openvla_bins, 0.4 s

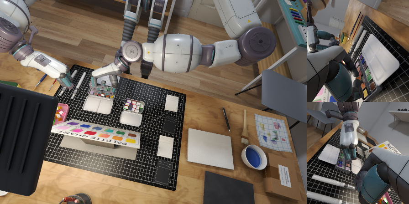R -365 -72 645, 2 54 84, 92 33 -23, 0, tips 30 54 100, 26 60 154, 8 54 93. L -235 -33 693, -20 88 42, 98 17 11, 0, tips 24 -42 134, 27 -70 136, 9 -55 79. Base. Camera 654, 17 -46 -87

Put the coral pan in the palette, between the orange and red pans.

128 128 128 128 128 128 0 128 128 128 128 128 128 128 128 128 128 130 131 128 128 128 0 128 128 128 128 128 128 128 128 128 128 128 128
